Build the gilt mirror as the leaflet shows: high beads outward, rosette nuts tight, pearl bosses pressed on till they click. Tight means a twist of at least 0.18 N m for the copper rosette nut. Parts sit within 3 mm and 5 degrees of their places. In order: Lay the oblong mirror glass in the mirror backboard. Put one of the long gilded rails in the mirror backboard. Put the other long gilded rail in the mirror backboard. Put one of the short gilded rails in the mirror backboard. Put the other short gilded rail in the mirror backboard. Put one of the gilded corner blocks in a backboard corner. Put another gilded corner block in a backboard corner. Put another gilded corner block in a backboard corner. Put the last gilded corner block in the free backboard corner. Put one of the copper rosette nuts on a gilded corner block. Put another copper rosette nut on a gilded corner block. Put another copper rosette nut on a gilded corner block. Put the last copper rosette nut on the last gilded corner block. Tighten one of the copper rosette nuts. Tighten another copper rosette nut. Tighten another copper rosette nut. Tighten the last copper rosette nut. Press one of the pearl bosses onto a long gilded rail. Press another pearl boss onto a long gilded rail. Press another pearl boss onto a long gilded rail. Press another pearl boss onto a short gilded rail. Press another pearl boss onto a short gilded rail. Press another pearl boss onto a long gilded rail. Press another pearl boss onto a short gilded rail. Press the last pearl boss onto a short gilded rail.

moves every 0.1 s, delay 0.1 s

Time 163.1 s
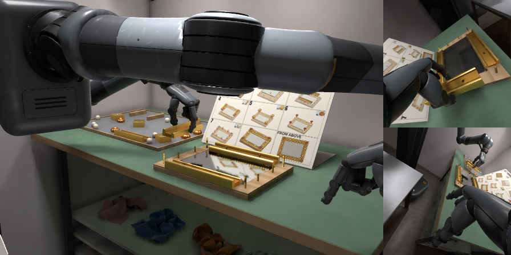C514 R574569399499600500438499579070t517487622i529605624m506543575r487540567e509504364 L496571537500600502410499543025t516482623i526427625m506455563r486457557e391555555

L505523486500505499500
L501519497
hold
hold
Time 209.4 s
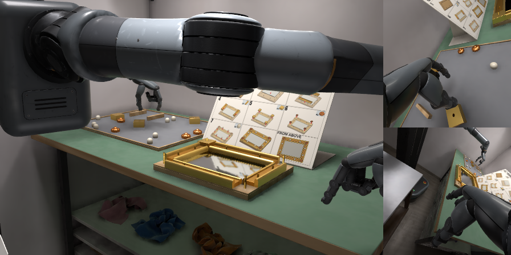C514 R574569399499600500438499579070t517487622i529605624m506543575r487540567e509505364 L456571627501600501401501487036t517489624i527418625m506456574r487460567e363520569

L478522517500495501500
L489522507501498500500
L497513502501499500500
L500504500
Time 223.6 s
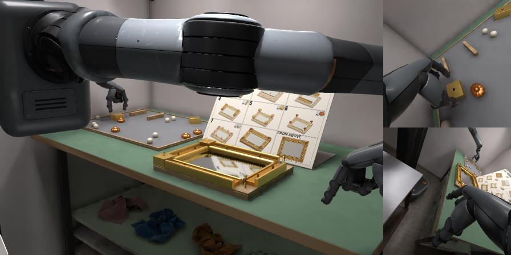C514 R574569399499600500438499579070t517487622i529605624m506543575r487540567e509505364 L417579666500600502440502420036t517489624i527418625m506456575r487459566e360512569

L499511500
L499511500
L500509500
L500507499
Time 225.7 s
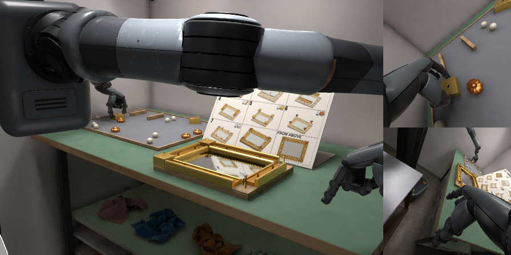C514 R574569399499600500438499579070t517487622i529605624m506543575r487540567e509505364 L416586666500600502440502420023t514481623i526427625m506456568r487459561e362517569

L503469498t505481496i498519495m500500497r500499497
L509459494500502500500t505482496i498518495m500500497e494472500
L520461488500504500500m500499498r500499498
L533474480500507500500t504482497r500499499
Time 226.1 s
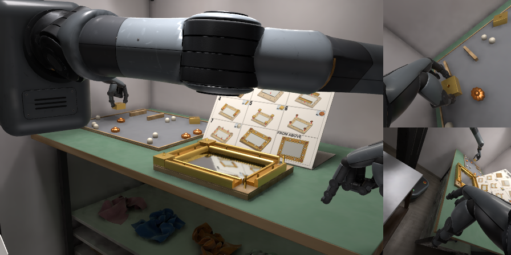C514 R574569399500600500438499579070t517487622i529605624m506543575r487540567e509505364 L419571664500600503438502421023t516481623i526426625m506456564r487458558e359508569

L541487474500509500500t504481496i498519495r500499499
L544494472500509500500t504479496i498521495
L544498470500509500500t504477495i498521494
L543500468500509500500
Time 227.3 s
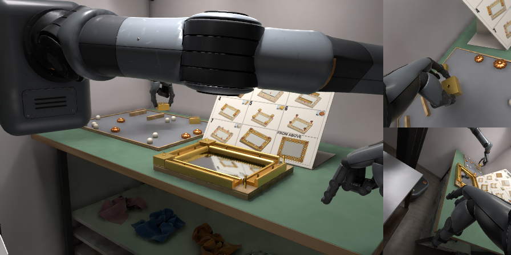C514 R574569399500600500438499579070t517487622i529605624m506543575r487540567e509504364 L473567621500600502412501453024t516481623i526427625m506455564r486457556e368513572

L534500460500509499500
L533500459500509499500
L532499458500509500500
L531499457500509500500e522508503
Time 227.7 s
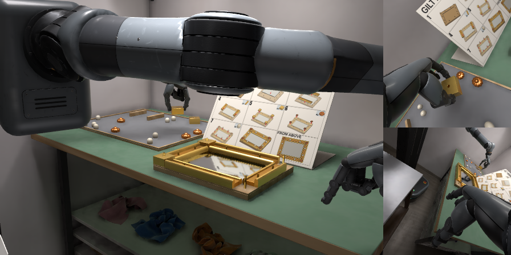C514 R574569399500600500438499579070t517487622i529605624m506543575r487540567e509504364 L488567603501600502406501465024t516481623i526427625m506455564r486457556e376520573

L530499456500509500500e522508502
L529499455500509500500
L527499455499509500500
L526500454499509500500
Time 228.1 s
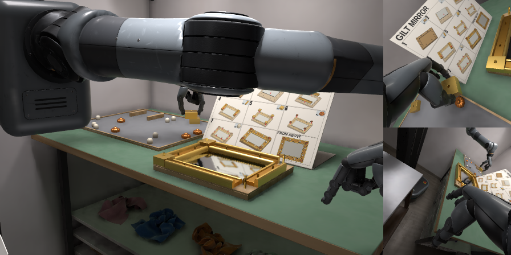C514 R574569399499600500438499579070t517487622i529605624m506543575r487540567e509505364 L501567583500600502402501479024t516481623i526427625m506455564r486457556e386524574

L525500453500509499500
L524499453500509499500
L523499452500509500500
L522499451500509500500
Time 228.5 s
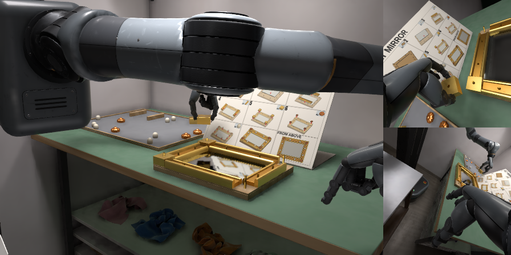C514 R574569399500600500438499579070t517487622i529605624m506543575r487540567e509505364 L512567562501600501400501492024t516481623i526427625m506455564r486457556e397529572

L521499451500509500500
L519500451500509500500
L518500450499509500500
L517499450499509500500
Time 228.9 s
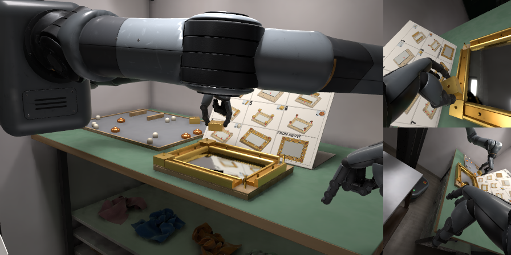C514 R574569399500600500438499579070t517487622i529605624m506543575r487540567e509505364 L521567540501600501400500506024t516481623i526427625m506455564r486457556e410533568

L515499450500509499500t505479496i498520495
L514499449500509499500
L513499448500509500500
L511499448500510500500
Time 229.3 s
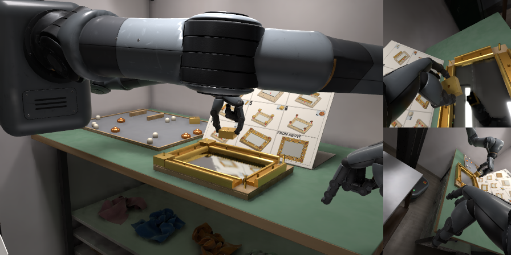C514 R574569399500600500438499579070t517487622i529605624m506543575r487540567e509505364 L528567517501600501402501520024t517481623i526427625m506455564r486457556e423536562

L510500448499510500500e527498483
L509500448499509500500
L507499448500509499500
L506499447500510499500
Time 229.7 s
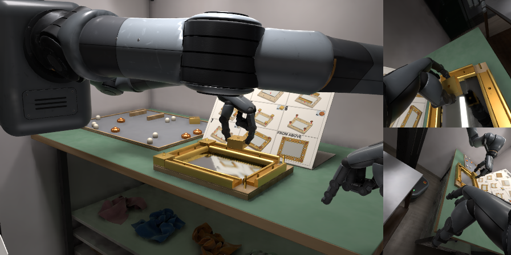C514 R574569399500600500438499579070t517487622i529605624m506543575r487540567e509505364 L533567494500600501406500534024t517481624i526427625m506455564r486457556e436535554

L504500460500508500500
L501500482
L500499497
hold
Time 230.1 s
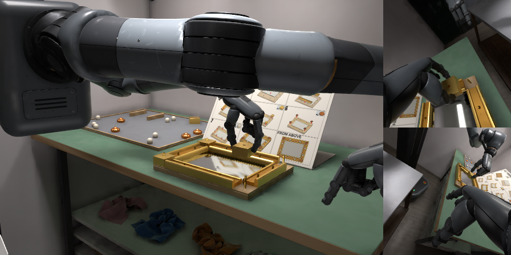C514 R574569399499600500438499579070t517487622i529605624m506543575r487540567e509505364 L534567480500600502410500543024t517481624i526427625m506455564r486457556e444535546

hold
hold
L500505479500504500500
L501510461500507500500
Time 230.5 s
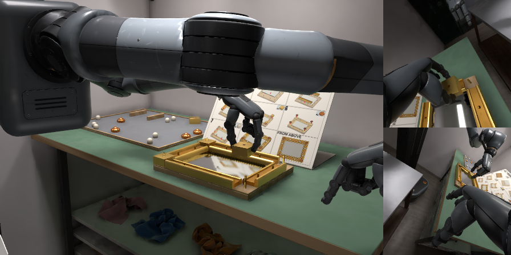C514 R574569399499600500438499579070t517487622i529605624m506543575r487540567e509505364 L534567479501600501410500543024t517481624i526427625m506455564r486457556e443535546

L501516467500506500500
L500519484
L499513496
L499504500499501499500
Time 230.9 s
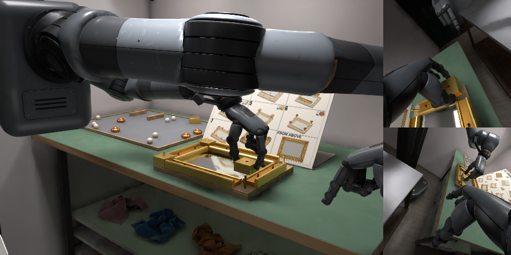C514 R574569399499600500438499579070t517487622i529605624m506543575r487540567e509505364 L535574467500600501413499549024t517481624i526427625m506455564r486457556e447537539

hold
L500500500500500500500
hold
L500501501
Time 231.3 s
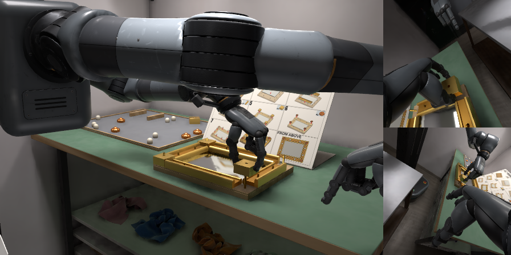C514 R574569399499600500438499579070t517487622i529605624m506543575r487540567e509505364 L535575468501600501413500550024t517481624i526427625m506455564r486457556e447538539

L500504502
L500505502501500500500
L500504501
L500503500
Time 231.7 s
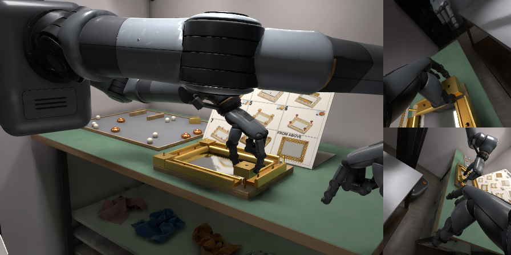C514 R574569399499600500438499579070t517487622i529605624m506543575r487540567e509505364 L535576468501600502413500550024t517481624i526427625m506455564r486457556e447538539

L500502500
L499503500
L500504499
L500504499
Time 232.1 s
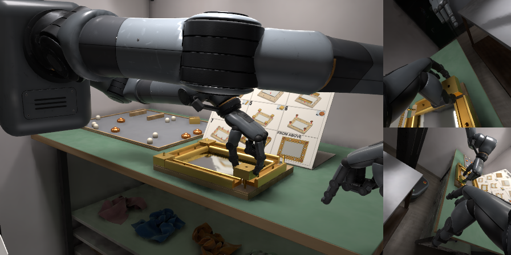C514 R574569399499600500438499579070t517487622i529605624m506543575r487540567e509505364 L535578468501600502413500550024t517481624i526427625m506455564r486457556e446539539

L500504499
L500504499t502479496i498519495
L500503499
L500503500
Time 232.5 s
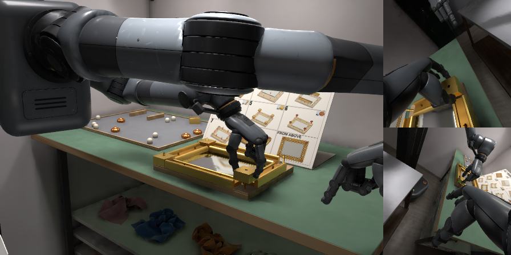C514 R574569399499600500438499579070t517487622i529605624m506543575r487540567e509505364 L535579468501600502413500550024t516481624i526427625m506455564r486457556e446540538

L500503500
L500503500
L500504500t505480496
L500505500
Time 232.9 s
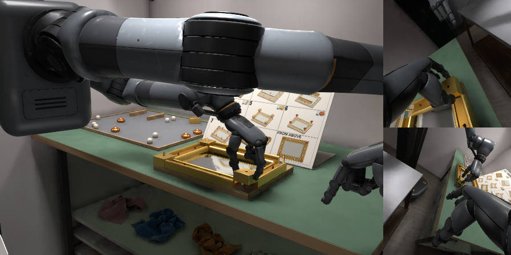C514 R574569399499600500438499579070t517487622i529605624m506543575r487540567e509505364 L535580468501600502413500550024t515481623i526427625m506455564r486457556e446540538

L500506500
L500499500
L500498500
hold
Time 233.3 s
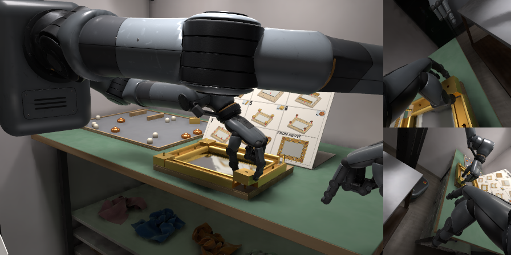C514 R574569399499600500438499579070t517487622i529605624m506543575r487540567e509505364 L535580468501600502413500550024t516482624i526427625m506455564r486457556e446540538

hold
hold
hold
L500497500t504478495
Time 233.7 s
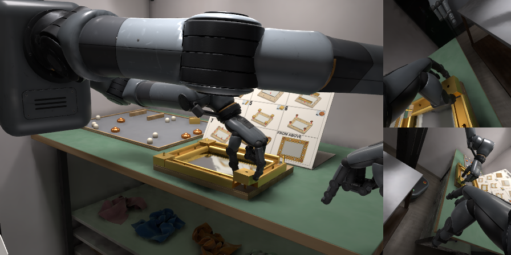C514 R574569399499600500438499579070t517487622i529605624m506543575r487540567e509505364 L535581468501600502413500550024t516482624i526427625m506455564r486457556e446540538

L500494500
hold
hold
hold
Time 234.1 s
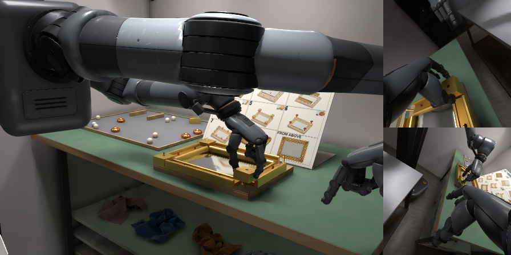C514 R574569399499600500438499579070t517487622i529605624m506543575r487540567e509505364 L535579468501600502413500550024t516481624i526427625m506455564r486457556e446540538

L499499499502499499500
L499499498505498496500
L499500497505498495500
L499501498
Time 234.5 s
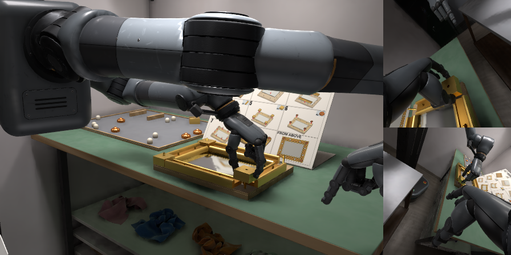C514 R574569399499600500438499579070t517487622i529605624m506543575r487540567e509505364 L535579468504600506413501548024t516481624i526427625m506455564r486457556e446540538

L500503499501500500500
L500504500
L500504500
L500504500
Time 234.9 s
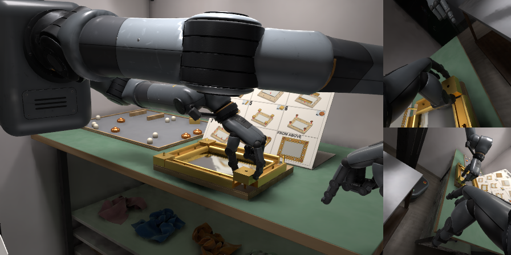C514 R574569399499600500438499579070t517487622i529605624m506543575r487540567e509505364 L534580467505600508412501548024t516481624i526427625m506455564r486457556e446540537

L500504500
L500505500
L500505500
L500505500
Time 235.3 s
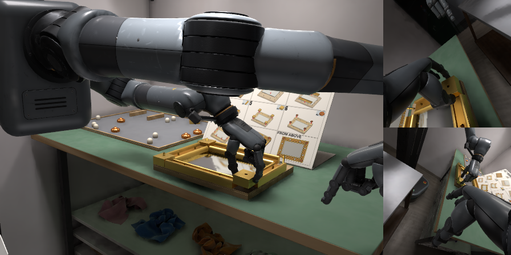C514 R574569399499600500438499579070t517487622i529605624m506543575r487540567e509505364 L534582468505600508412501548024t516481624i526427625m506455564r486457556e446541537

L500500500
hold
hold
hold
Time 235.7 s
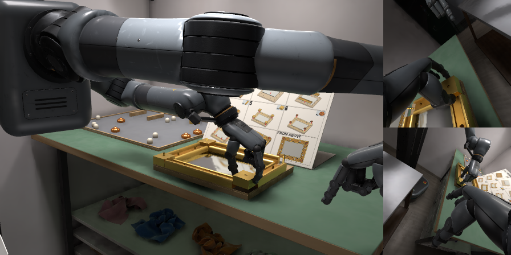C514 R574569399499600500438499579070t517487622i529605624m506543575r487540567e509505364 L534583468505600508412501548024t516481623i526427625m506455564r486457556e446541537

hold
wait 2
L500501500
L501503500500500499500
L501505501
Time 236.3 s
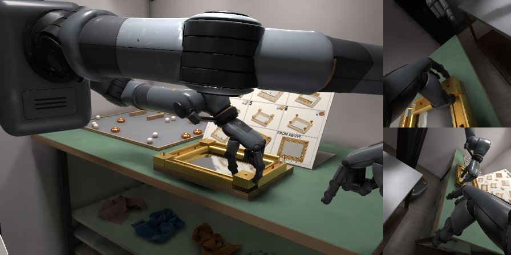C514 R574569399499600500438499579070t517487622i529605624m506543575r487540567e509505364 L534583468505600508412501548024t516481623i526427625m506455564r486457556e445542537

L500506501
L500505500
L500504500
L500503500
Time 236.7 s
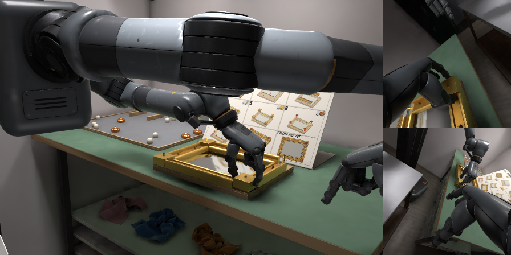C514 R574569399499600500438499579070t517487622i529605624m506543575r487540567e509505364 L535584468506599508412501548024t516481623i526427625m506455564r486457556e445542537

L500504500
L500505500t505478495i498520495
L500500500
hold
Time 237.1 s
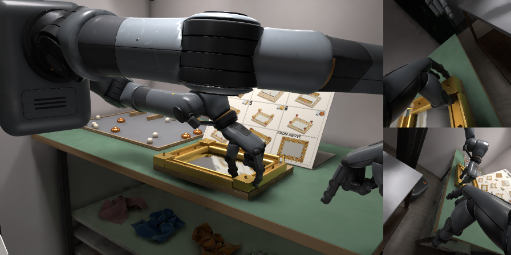C514 R574569399500600500438499579070t517487622i529605624m506543575r487540567e509505364 L534585468506599508412502548024t516481623i526427625m506455564r486457556e445542537

hold
hold
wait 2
Lt503487498i499512498
Lt501498500i500502500
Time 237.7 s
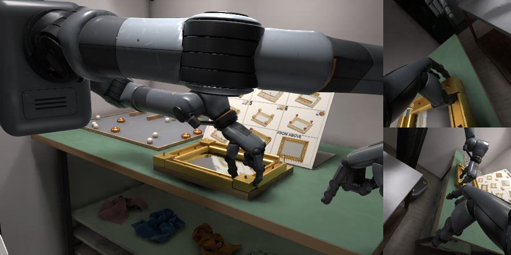C514 R574569399499600500438499579070t517487622i529605624m506543575r487540567e509505364 L534585468506600508412501548025t517482623i526426625m506455564r486457556e445542537

L500499500t500501500i500499500
L500498500t500501500i500499500
L500488500t500501500i500498500
L499477502500499500500t500502500i500498500
L491473514499495501500t500507500i500493500m500501503r500501503
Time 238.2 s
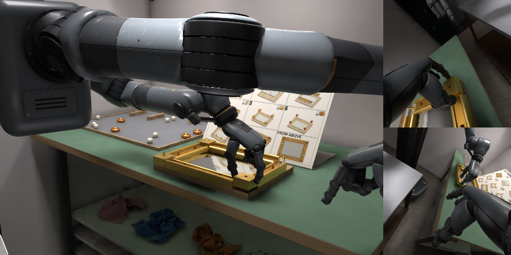C514 R574569399499600500438499579070t517487622i529605624m506543575r487540567e509505364 L534581468506600508412501548028t517484624i526424625m506455564r486457556e445542537

L483475527499491501500t500506500m500501507r500501505
L476483537498488501500i500496500m500501507r500501505
L473492544498486502500t500501500m500500506r500501506
L472497546498485502500m500500504r500501505
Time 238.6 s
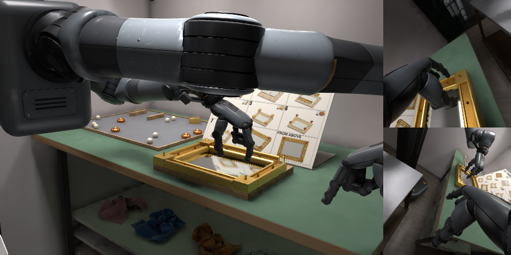C514 R574569399499600500438499579070t517487622i529605624m506543575r487540567e509505364 L526572480504600506406502535036t517490624i527418625m506457571r487459562e439541546

L472500546497485502500m500500503r500501504e462504526
L472501546497484502500
L473501546497483502500
L474501547498483501500
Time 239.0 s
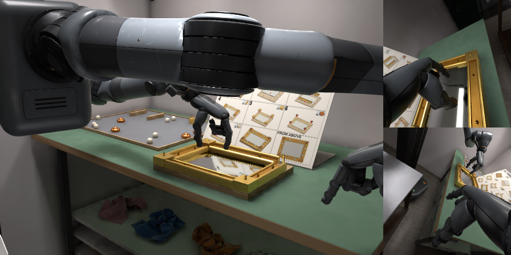C514 R574569399499600500438499579070t517487622i529605624m506543575r487540567e509505364 L514571500501600502401501512036t517490624i527418625m506457574r487460566e422544557

L474501547498483501500
L475501548497483501500
L476501549497482501500e459493512
L478501549497482501500
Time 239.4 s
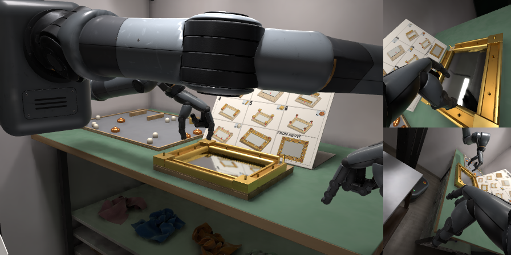C514 R574569399499600500438499579070t517487622i529605624m506543575r487540567e509505364 L503571521501600497401500486036t517490624i527418625m506457574r487460566e404544563

L479501549497482500500
L480501549497481499500
L482501550497480499500
L484501551497480500500
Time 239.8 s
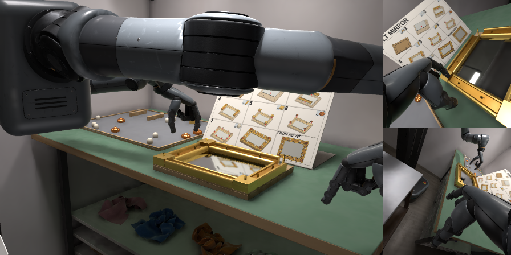C514 R574569399499600500438499579070t517487622i529605624m506543575r487540567e509505364 L494571542504600492409500458036t517490624i527418625m506457574r487460566e387541566

L485501551497480499500e477490502
L488501551497480498500e481491501
L490501552497480498500e487494500
L492501552497480498500
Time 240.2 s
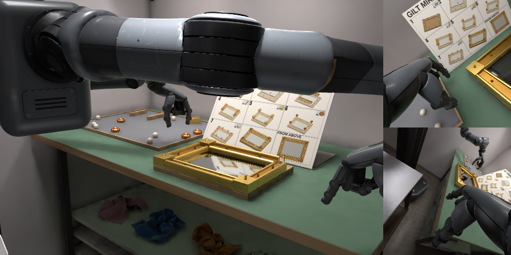C514 R574569399499600500438499579070t517487622i529605624m506543575r487540567e509505364 L488572565509599488426499433036t517490624i527418625m506457574r487460566e376537567

L494501552498480498500
L498501552498480498500
L500501551498480497500
L502501551499480497500
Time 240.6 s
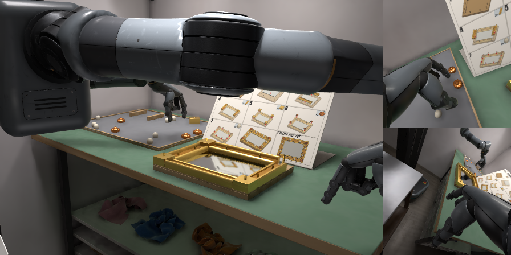C514 R574569399500600500438499579070t517487622i529605624m506543575r487540567e509505364 L486572589517598487450497413036t517490624i527418625m506457574r487460566e375537566

L504501551499480497500
L507501550499480497500
L509501550499481497500e527501503
L512501550500482497500e530498504
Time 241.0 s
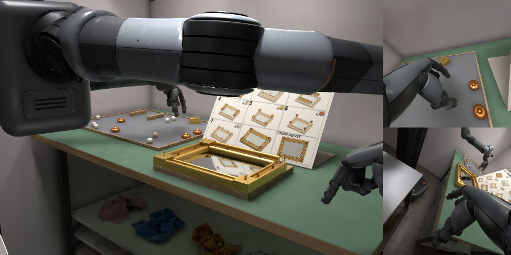C514 R574569399500600500438499579070t517487622i529605624m506543575r487540567e509505364 L489572612525597491479497402036t517490624i527418625m506457574r487460566e382539567

L513501549500482497500
L515502548501482497500
L517504547501483497500
L518509545501484497500
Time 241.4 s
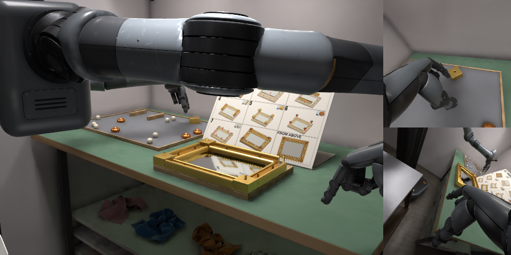C514 R574569399500600500438499579070t517487622i529605624m506543575r487540567e509505364 L495572634531595498506496400036t517490624i527418625m506457574r487460566e398538568

L517515540502486497500
L512519527502490498500
L507520514501494499500
L503512505
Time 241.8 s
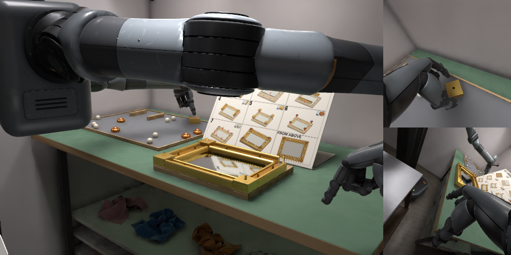C514 R574569399500600500438499579070t517487622i529605624m506543575r487540567e508505364 L500579650534594504524495403036t517490624i527418625m506457574r487460566e418534565

hold
hold
hold
L502505500
